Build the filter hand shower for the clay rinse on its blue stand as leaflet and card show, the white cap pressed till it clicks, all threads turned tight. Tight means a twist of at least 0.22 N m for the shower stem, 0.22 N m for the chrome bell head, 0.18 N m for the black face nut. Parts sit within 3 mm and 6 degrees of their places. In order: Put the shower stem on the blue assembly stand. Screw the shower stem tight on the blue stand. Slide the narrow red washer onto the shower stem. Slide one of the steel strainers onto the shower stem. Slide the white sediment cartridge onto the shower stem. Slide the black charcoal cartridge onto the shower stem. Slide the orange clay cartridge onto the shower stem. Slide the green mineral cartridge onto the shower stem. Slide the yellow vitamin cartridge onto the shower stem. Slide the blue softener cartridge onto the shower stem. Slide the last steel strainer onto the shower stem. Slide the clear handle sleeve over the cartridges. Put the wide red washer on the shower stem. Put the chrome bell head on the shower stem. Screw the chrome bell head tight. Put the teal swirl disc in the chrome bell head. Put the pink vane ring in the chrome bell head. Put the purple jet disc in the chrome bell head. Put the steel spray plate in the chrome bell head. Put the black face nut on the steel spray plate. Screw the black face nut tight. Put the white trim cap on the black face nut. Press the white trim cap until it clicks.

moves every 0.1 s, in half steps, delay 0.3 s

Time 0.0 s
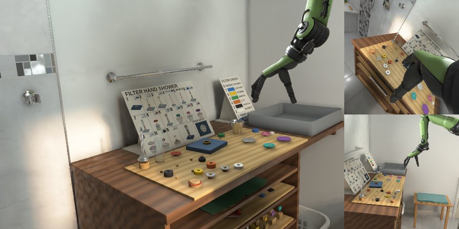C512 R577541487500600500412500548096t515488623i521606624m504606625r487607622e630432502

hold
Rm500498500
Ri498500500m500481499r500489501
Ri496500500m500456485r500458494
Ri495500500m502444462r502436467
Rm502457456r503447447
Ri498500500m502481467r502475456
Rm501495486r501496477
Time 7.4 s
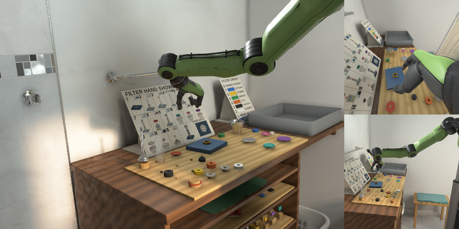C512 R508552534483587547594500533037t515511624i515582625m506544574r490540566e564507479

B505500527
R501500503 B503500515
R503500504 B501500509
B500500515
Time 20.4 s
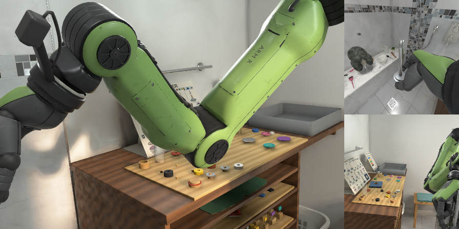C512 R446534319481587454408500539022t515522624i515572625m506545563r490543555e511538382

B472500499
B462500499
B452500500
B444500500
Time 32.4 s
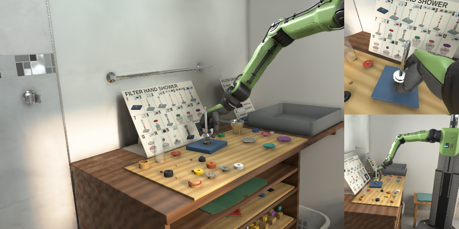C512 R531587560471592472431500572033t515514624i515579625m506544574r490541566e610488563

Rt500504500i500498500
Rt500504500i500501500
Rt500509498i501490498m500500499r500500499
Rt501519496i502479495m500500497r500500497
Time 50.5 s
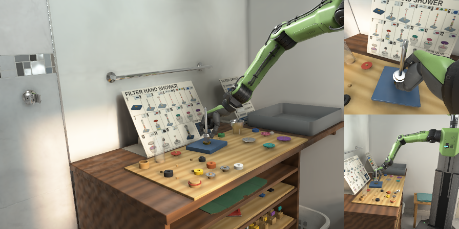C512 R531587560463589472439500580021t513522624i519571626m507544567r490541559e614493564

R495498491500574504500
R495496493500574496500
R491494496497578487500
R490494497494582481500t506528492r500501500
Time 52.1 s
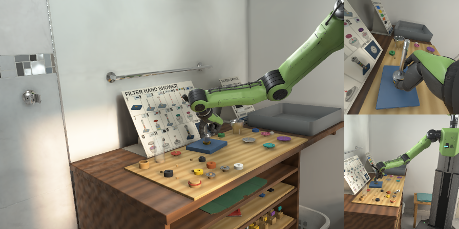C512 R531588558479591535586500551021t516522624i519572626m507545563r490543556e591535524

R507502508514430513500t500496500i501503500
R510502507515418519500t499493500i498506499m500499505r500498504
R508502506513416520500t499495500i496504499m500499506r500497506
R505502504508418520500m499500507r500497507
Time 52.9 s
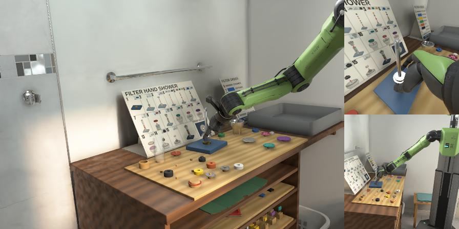C512 R531587560444581516527499596033t515514624i516580625m507544568r490541561e619530547

R495500506505424480500m500500501
R494498504511422474500
R495498502516424472500
R493496501518432478500
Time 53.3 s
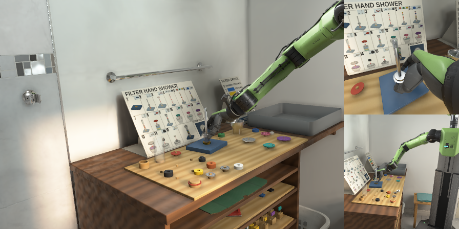C512 R531587560441580489480499598033t515513624i515580625m506543574r490540566e622507561

R495496502513446486500
R497498501505468494500
R500498500
hold
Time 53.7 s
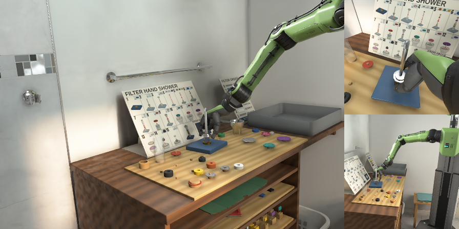C512 R531588560472591471428500569033t515513624i515580625m506544574r490540566e612491564

hold
Rt500504500i500496500
Rt500505500i500495500
hold
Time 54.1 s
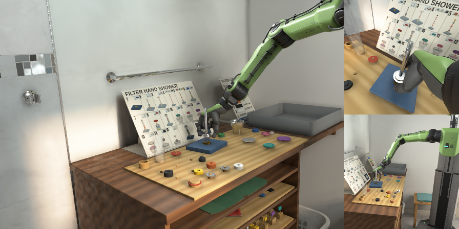C512 R530587560479593470419500558033t515513624i515580625m506544574r490540566e611489563

Rt500504500i500495500
Rt500504500i500495500
Ri500495500
Rt500499500i500499500
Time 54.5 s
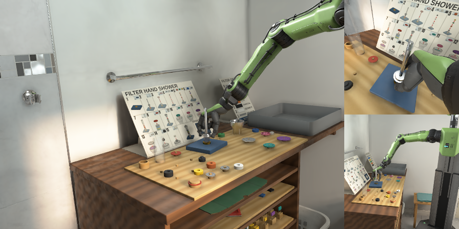C512 R530587560478593470419500558027t515518624i515575626m506544574r490540566e611489563

Rt500510499i501489498m500500499r500500499
Rt501521495i502479494m500500497r500500497
Rt502529492i503472491
Rm500500497r500500497
R503500499500508500500t502529491i504471490m500500497r500500497
R503500499496522503500m500500497
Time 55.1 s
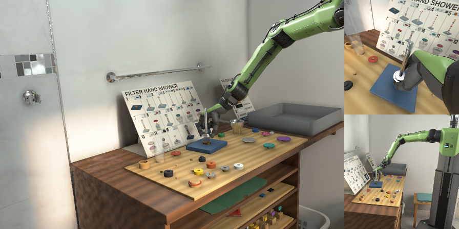C512 R530587560478593470419500558022t515521624i515572625m506544572r490540564e611489563

R504502500489546513500m500500497r500500497
R509502500483568521500
R512502499482578527500i505472491m500500497r500501497
R509502495487580527500
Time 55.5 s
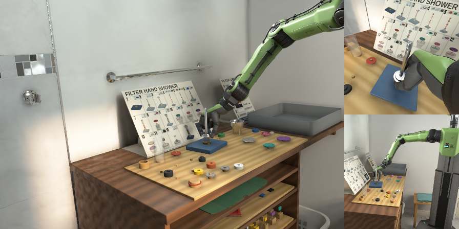C512 R530587560474592470425500566021t515521624i514571625m506544569r490540561e611489563

R507502495493578523500
R504502493497576514500m500501497r500501498
R499500493500574504500
R496498494500574496500
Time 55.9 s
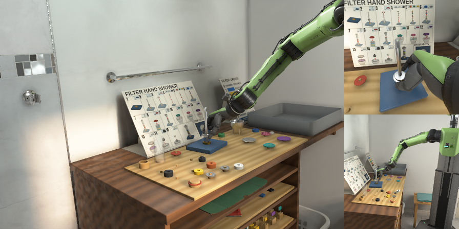C512 R531588560445582484471499596021t515521624i516571625m506544566r490541558e620503563

R494496495497578487500
R493496496494582481500
R493496496488584479500
R492496498487582480500t505528491r500501500
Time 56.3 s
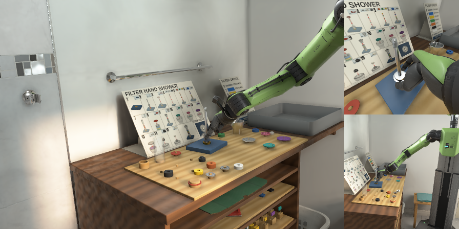C512 R531588559443581514524500597021t514522624i516571625m506545563r490542556e621527550

R494496499487570485500
R496498500491556491500
R499498502495532496500
R501498503500512500500
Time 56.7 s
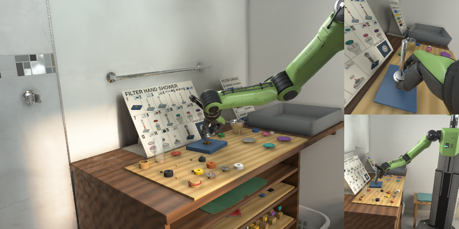C512 R531588559466588532569501572021t514522624i516572626m506545563r490542556e602537531

R501498503
hold
hold
hold
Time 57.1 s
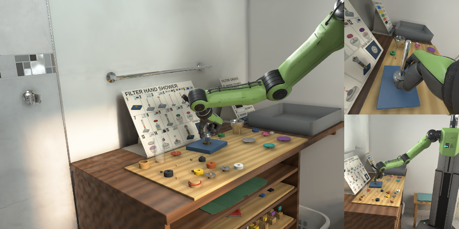C512 R531588559479591535586500552021t515522624i516572626m506545563r490543556e591535524

hold
R499498502
hold
R499498502
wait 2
Rt503514497i502485496
R501498503500498500500t501500500i501500500
R501500503502492501500t500499500i500502500
R501500503504482502500t500498500i500503500
R505500504508456506500t500497500i500503500
R507502504512430512500t501493500i500507500m500499503r500499502
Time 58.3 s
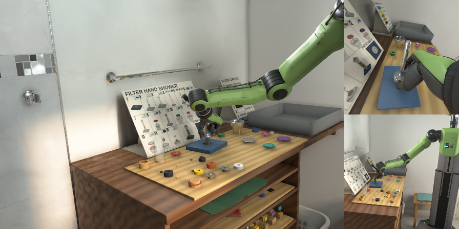C512 R531587559478591535585500552023t514521624i516572625m506545563r490543556e591535525

R510504503514418518500i500505500m500500506r500499505
R509502504513418520500m500500506r500499505
R506502505508420520500t500499500i499500500m500500506r500499506
R505504504504422515500t500501500m500499505r500499505
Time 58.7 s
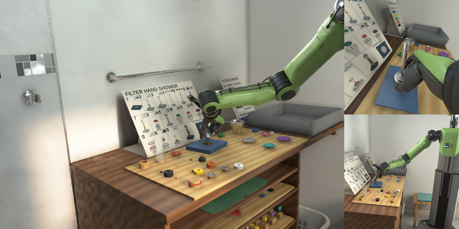C512 R530588560464588532566500575029t514517624i516577626m506544563r490543556e603537533

R502504505500426509500m500499505r500499504
R499500506500428500500
R497500505501426489500
R496500505504424482500r500500501
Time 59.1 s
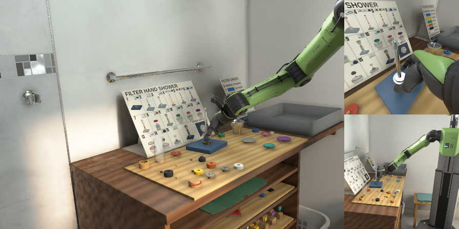C512 R531587560441580510515499599034t515513624i515580626m506544571r490541563e622525551

R494500504510422476500
R492498503513424473500
R495496502515434478500
R496496500514446485500
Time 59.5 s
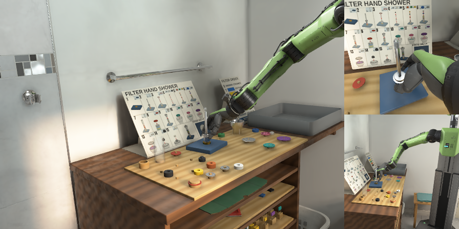C512 R531588560448583480462499592032t515514624i515579626m506543574r490541565e620503563

R498498499508468493500
R500498500
hold
hold
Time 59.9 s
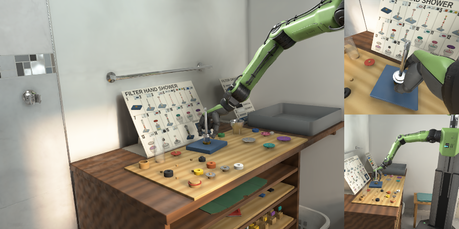C512 R530588560475592470423500564032t515514624i515579626m506543574r490541566e611490563

hold
hold
R501500498
hold
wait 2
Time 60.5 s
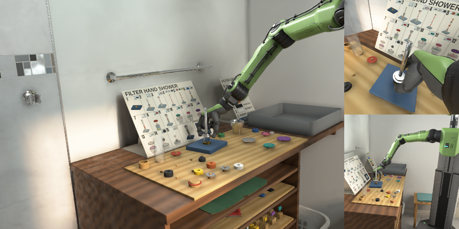C512 R531587560477593470420500560032t515514624i515579626m506543574r490541566e611490563

Rt500505500i500495500
hold
Ri500494500
Rt500504500i500494500
Ri500494500
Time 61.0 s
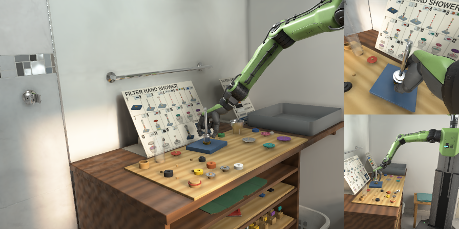C512 R531588560477593470420500560031t515515624i515579626m506543574r490541566e611490563

Rt500504500i500499499
Rt500504500i501493499
Rt501515497i502482496m500500497r500500497
Rt502525493i504472492
Rt502527492i504471490m500500497r500500497
R501498498499504502500t502529492i504470490m500500497r500500497
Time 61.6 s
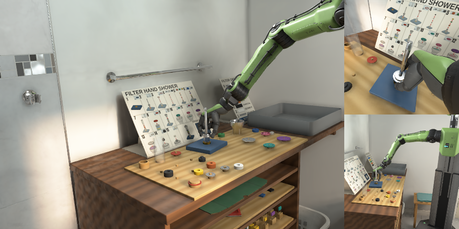C512 R531588560477593470420500560024t515520624i515573625m507543574r490541566e611490563

R501498498496512503500t503528492m500500497
R504500497492532507500m500500497r500500497
R508502497486558515500m500500497r500501497
R511502496484574523500
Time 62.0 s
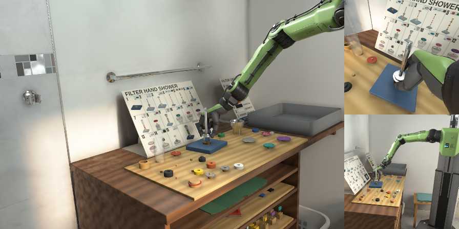C512 R531588560477593470420500560021t515521624i515571625m507543571r490541563e611490563

R509502495485580526500m500500497r500501497
R508502493490580524500
R504500491496578518500
R500500491498574508500t503529491m500501498r500501498
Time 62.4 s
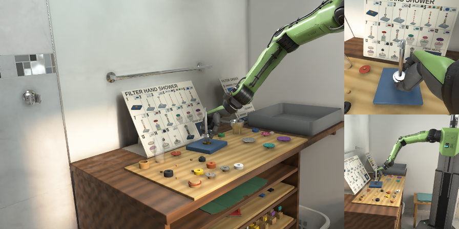C512 R531588560457587474447499585021t515521624i514571625m507543567r490541559e617497564

R497498492501574498500
R495498493499576488500
R492496494495580482500
R491496496490582480500
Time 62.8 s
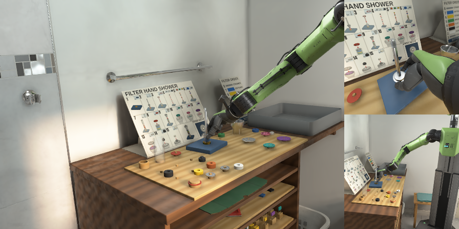C512 R531588560439579500500500600021t515520624i514570625m507544565r490542557e624520555

R490496497487584480500
R492496498487578485500
R494496499489564490500
R496498500494542495500
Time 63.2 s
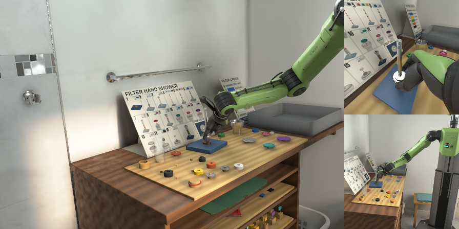C512 R531588559453585525547500588022t514521624i514571625m507544563r490543555e609536537

R497498501496520498500
R499498502500506500500
hold
R499498502
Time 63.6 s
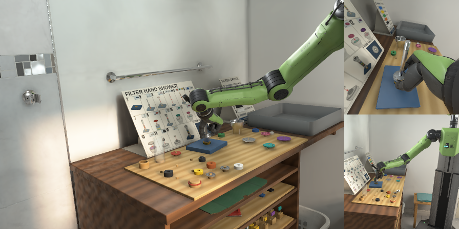C512 R531588559479591535586500552021t514522624i514571626m507544563r490543555e591535524

Rt501514497i502484496
R499498502502498501500t499500500i500499500
R499500502502494501500t500498500i500501500
R501500503502486501500t500497500i500502500
R502500505506468505500t500496500i500503500
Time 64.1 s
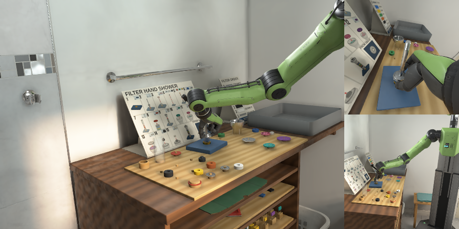C512 R531588559480591535587500549022t515521624i514571626m507544563r490543555e590535524

R505500507511442510500t500493500i501507500m500499503r500499503
R507502508515422514500t500495500i501507499m500500506r500498506
R510502507515416519500i501504499m500500506r500498508
R508504506512418521500m500500506
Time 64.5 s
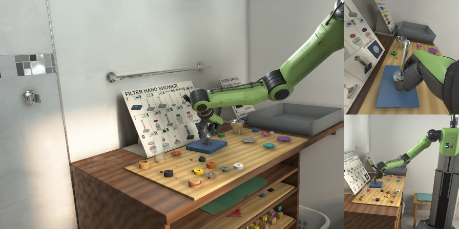C512 R531588558475590534581500559026t515518624i514575626m507544563r490543555e594536526

R505504504506420519500i500499500m499500505r500499505
R500502504503422513500
R500500504500426504500m500500502r500500502
R499500506500426496500m500500501
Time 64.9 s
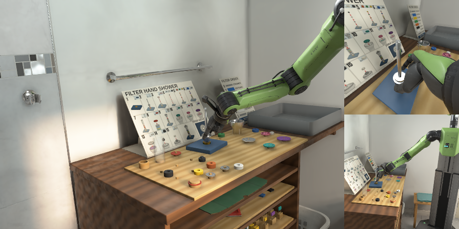C512 R531588560448583521536500593034t515513624i515581625m507544570r490541563e617533544

R496500507502424487500
R493500505506422478500m500500501
R492498503513422473500
R493498501516428477500
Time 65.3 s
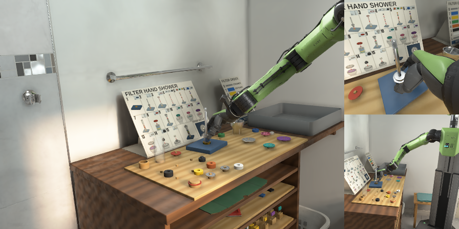C512 R531587560441580490482499598034t515513624i515580625m506544573r490540566e623512560

R495498502513438482500
R497498501510458489500
R497498501504480495500
hold
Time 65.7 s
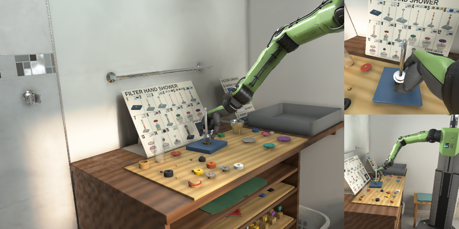C512 R531588560467590471433499574034t515513624i515580625m506544574r490540566e614493564

hold
hold
Rt500505500i500495500
hold
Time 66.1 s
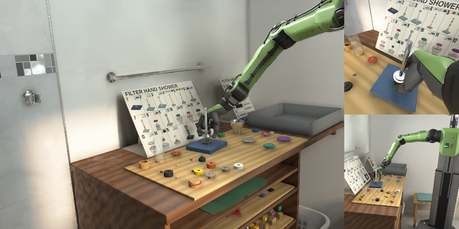C512 R531588560477592469420500560034t515513624i515580625m506544574r490540566e612491563

Ri500495500
Rt500504500i500495500
Rt500504500
Ri500496500
Rt500499500i500499500
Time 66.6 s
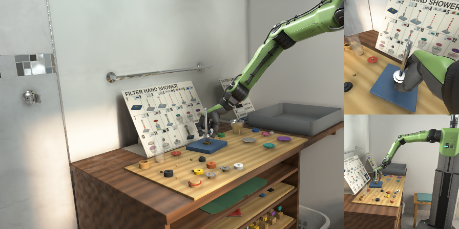C512 R531588560477592469420500560027t515517624i515576625m506544574r490540566e612491563

Rt501510498i501489498m500500498r500500499
Rt502521495i503479495m500500497r500500497
Rt503528492i504472491m500500497
R501500498500504500500m500500497r500500497
R501498498497512501500t502528492i503472491m500500497r500500497
R503500499493532505500m500500497
R505502498486558515500t503528492m500500497r500500497
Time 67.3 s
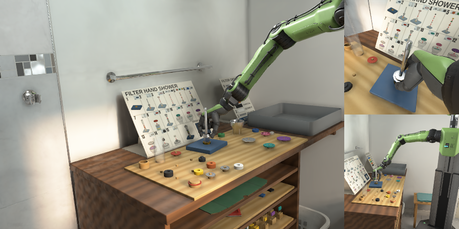C512 R531588560477592469420500560021t515521624i515571625m506544572r490540564e612491563

R511502496484574523500m500500497r500501497
R511502496485580526500
R507502495490580524500i505473491m500500497r500501497
R504500493496576518500
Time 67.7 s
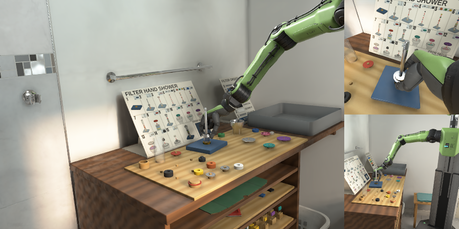C512 R531588560465589471436500577021t514521624i514571625m506544568r490540560e614493564

R502500492499574506500
R497498492499574497500m500501498r500501499
R495496493498576490500
R494496495495580482500
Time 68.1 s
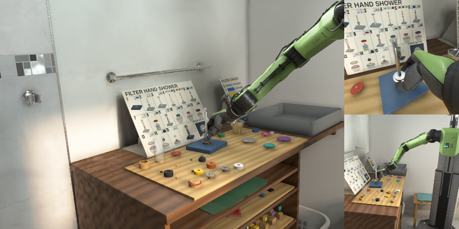C512 R531588560440580492487500599021t515521624i515571625m506544565r490542557e624514559

R493496496490582480500
R492496498487584480500
R493496501487578485500
R495496502490564488500
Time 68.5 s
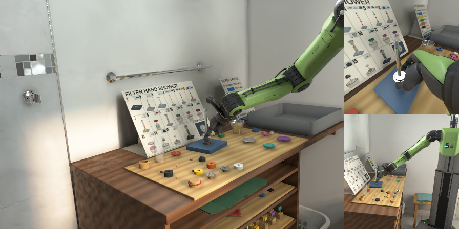C512 R531588559449583522540501591022t514521624i516571625m506545563r490543556e615534542

R497496501495542493500t506527492r500501500
R499498502497520496500
R501498503500506500500
hold
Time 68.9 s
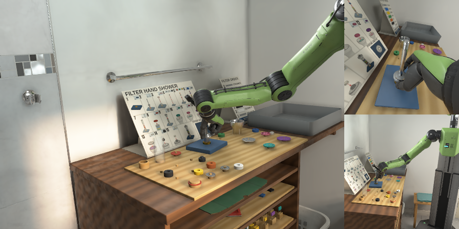C512 R531588559475591534582500557021t513523624i516572625m506545563r490543556e594536526

hold
Rt502514497i501485497
R500498504502498501500t499500500i500499500
R500498504502492501500t500498500i500501500
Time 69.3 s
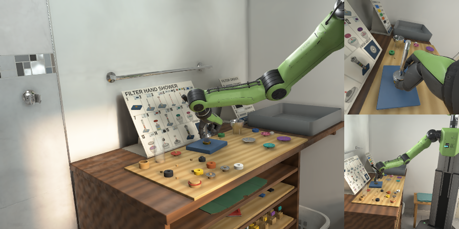C512 R531588558480592535587500550021t516522624i516572625m506545563r490543556e590535523

R502500505504480502500t500497500i500502500
R504500506508456506500t500497500i500503500
R508502506514432513500t500493500i500506500m500499503r500499502
R511502505515420519500i500506500m500499506r500499505
R510502507514416520500i499503500m500500507r500499505
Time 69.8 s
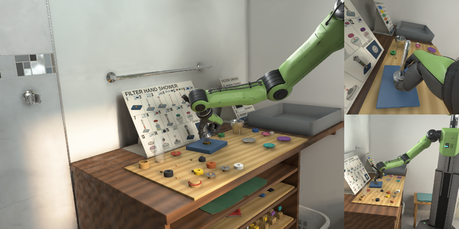C512 R530588558477591534583500555025t515520624i516575626m506545563r490543556e592536525

R506502505511418519500i499500500m500500506r500499505
R502502505505422516500m500500506r500499505
R500504504502426510500r500499504
R499502506499428502500r500499503
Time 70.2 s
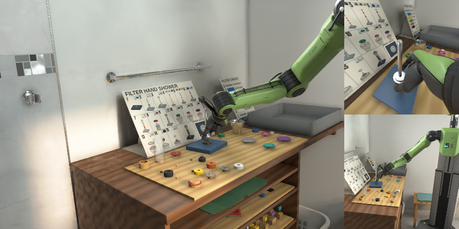C512 R531588559454585526550500586033t515514624i516581626m506544567r490542559e614535541

R499500506500426491500
R497498505503424484500
R494500504509424478500
R492498503512424475500
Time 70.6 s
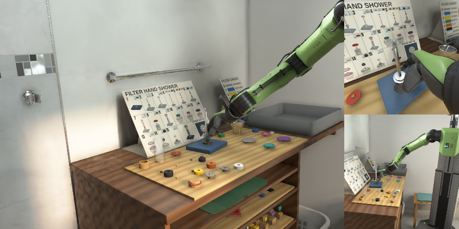C512 R531588560440580495491499600033t515513624i515580626m506544574r490541565e624516558

R493498501513432478500
R496496500512446486500
R497498501508470493500
hold
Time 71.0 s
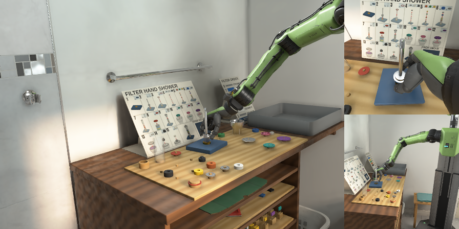C512 R531588560462588472440499580034t515513624i515580626m506544574r490541566e616495564

R502500501500498500500
hold
hold
Rt500504500i500495500
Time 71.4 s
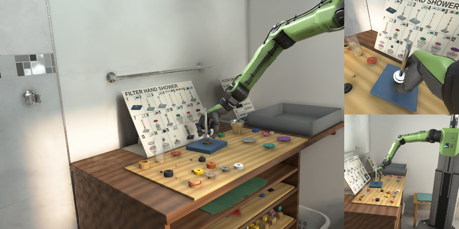C512 R531588560476592469422500562034t515513624i515580626m506544574r490541566e611491563

Rt500505500
Ri500495499
Rt500504500i500494499
Rt500504500i500495500
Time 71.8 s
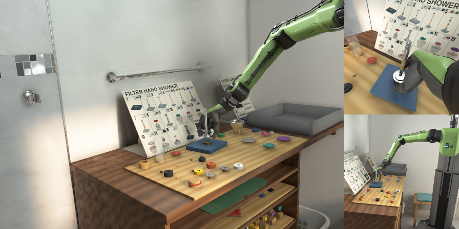C512 R531588560476592469421500562033t515514624i515579626m506544574r490541566e612491564

Ri500501500
Rt499504500
Rt500509499i501490498m500500499r500500499
Rt501519495i502479495m500500497r500500497
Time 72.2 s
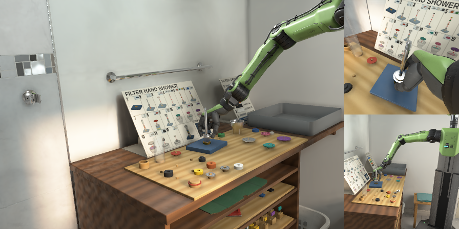C512 R531588560476592469421500562025t515519624i515574625m506544574r490541566e612491563

Rt503527492i504471492
R500500500500502500500m500500497r500500497
R500500500499508502500t503528491i504472491m500500497r500500497
R501500498496520505500m500500497
R504500497490546511500m500500497r500500497
